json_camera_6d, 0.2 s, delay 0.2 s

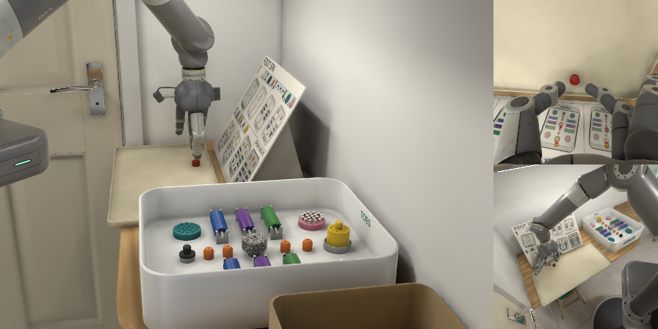R -132 -47 1561, 0 94 35, -21 -35 91, 34, tips 0 -31 175, 30 119 162, 0 27 178, -30 125 157. Base. Camera 539, 0 -94 -34
{"arm": {"position": [-0.132, -0.047, 1.561], "rotation": [-0.978, 0.069, -0.196, -0.208, -0.346, 0.915], "gripper": 0.034, "thumb": [0.000, -0.031, 0.175], "index": [0.030, 0.119, 0.162], "middle": [0.000, 0.027, 0.178], "ring": [-0.030, 0.125, 0.157]}, "base": [0.000, 0.000, 0.000]}

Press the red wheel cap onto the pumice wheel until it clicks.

{"arm": {"position": [-0.132, -0.023, 1.568], "rotation": [-0.978, 0.070, -0.198, -0.210, -0.347, 0.914], "gripper": 0.022, "thumb": [0.000, -0.026, 0.175], "index": [0.030, 0.124, 0.156], "middle": [0.000, 0.019, 0.178], "ring": [-0.030, 0.125, 0.157]}, "base": [0.000, 0.000, 0.000]}
